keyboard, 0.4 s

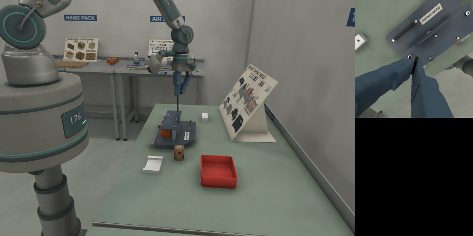R 8 298 1010, -5 100 -3, -86 -6 -51, 4. Base. Camera 1324, 1 38 92, 100 -1 0

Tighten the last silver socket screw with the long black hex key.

> a2 f1 e14 x4
